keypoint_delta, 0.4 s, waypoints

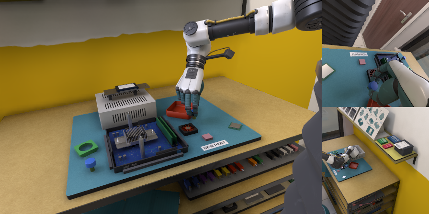R 91 294 589, 0 100 0, -42 0 -91, 18, tips 14 28 124, 24 61 125, 6 62 125, -10 43 56, -22 42 50. Base. Camera 356, -3 42 91, 100 7 0

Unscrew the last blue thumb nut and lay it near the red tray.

R506519503494499487506499515t501509498i499496499m500495498r500500500l500500500 B500500500
